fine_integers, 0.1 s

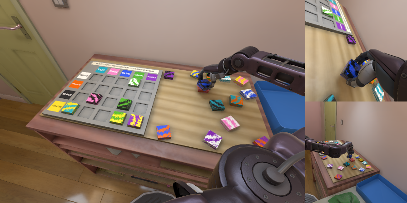R 388 -490 963, 0 -1 -100, 100 -7 0, 47, tips 13 9 104, 20 68 105, 5 68 105, -8 34 48, -18 33 44. Base. Head -31 50. Camera 116 -44 1378, 56 -33 -76, -52 -86 0
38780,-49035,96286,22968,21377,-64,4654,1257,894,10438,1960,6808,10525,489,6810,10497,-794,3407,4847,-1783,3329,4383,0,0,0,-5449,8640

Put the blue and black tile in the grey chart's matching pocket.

41125,-43328,96649,21622,22742,-47,3176,1360,2800,10152,1887,5790,10420,474,5906,10298,-796,3487,4714,-1772,3408,4330,-3,-3,0,-5439,8638
